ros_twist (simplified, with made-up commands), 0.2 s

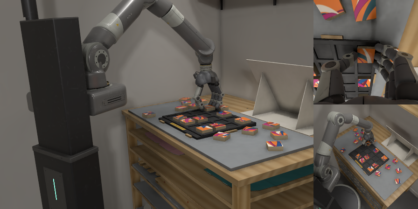R 657 -146 52, 3 -1 -100, 90 -43 3, 46, tips 0 -35 176, 30 33 178, 0 34 178, -30 33 178. Base. Camera -777 -997 482, 75 62 -24, 62 -78 -6

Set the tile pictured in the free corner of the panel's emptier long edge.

twist: {linear: {x: 0.000, y: 0.000, z: 0.000}, angular: {x: 0.00, y: 0.00, z: 0.00}}
gripper: {position: 0.049}
thumb: {thumb_x: 0.000, thumb_y: -0.021, thumb_z: 0.000}
index: {index_x: 0.000, index_y: 0.015, index_z: 0.000}
middle: {middle_x: 0.000, middle_y: 0.016, middle_z: 0.000}
ring: {ring_x: 0.000, ring_y: 0.020, ring_z: 0.000}
cmd_vel: {linear: {x: 0.000, y: 0.000}, angular: {z: 0.00}}
